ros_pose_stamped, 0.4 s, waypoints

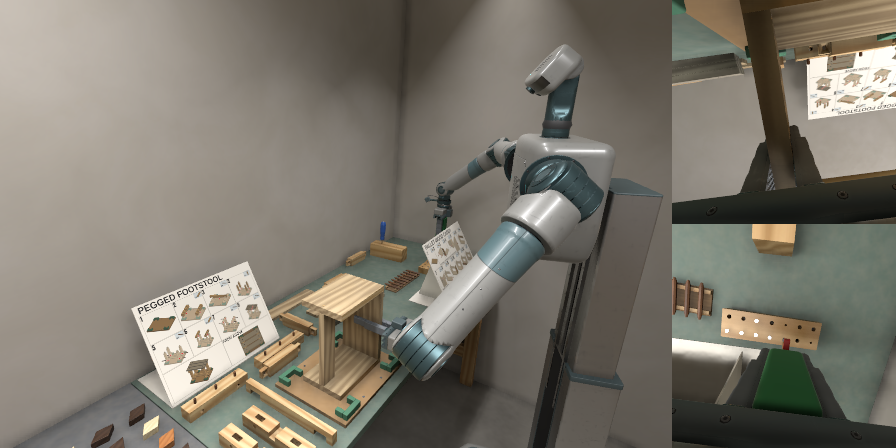R 310 -831 156, 1 0 -100, -34 -94 0, 42. L 534 26 150, 94 -35 1, 35 94 0, 18. Base. Camera 305 1106 823, 27 -91 -31, -96 -28 1
right_pose: {position: {x: 0.3099, y: -0.8308, z: 0.1563}, orientation: {x: -0.985, y: 0.172, z: -0.004, w: 0.000}}
right_gripper: {position: 0.0418}
left_pose: {position: {x: 0.5340, y: 0.0264, z: 0.1496}, orientation: {x: 0.126, y: 0.693, z: -0.127, w: 0.698}}
left_gripper: {position: 0.0178}
base: {forward: 0.0000, left: 0.0000, turn_left: 0.000}

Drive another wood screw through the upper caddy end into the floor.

right_pose: {position: {x: 0.3104, y: -0.8312, z: 0.1763}, orientation: {x: -0.985, y: 0.172, z: -0.004, w: 0.001}}
right_gripper: {position: 0.0315}
left_pose: {position: {x: 0.5342, y: 0.0260, z: 0.1496}, orientation: {x: 0.127, y: 0.696, z: -0.128, w: 0.695}}
left_gripper: {position: 0.0000}
base: {forward: 0.0001, left: -0.0001, turn_left: 0.000}
